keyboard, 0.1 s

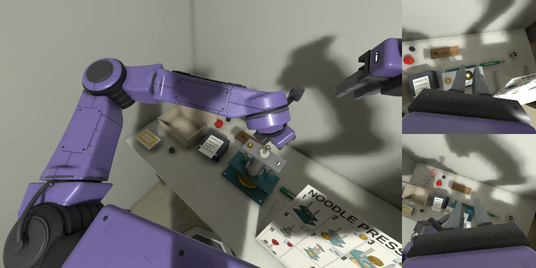R 336 205 283, 11 86 49, 98 0 -22, 28. L 231 369 271, 52 81 27, 47 0 -88, 19. Base. Camera 690, 0 79 62, 100 0 0

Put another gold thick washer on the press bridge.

L> d8 f13 s3 x19
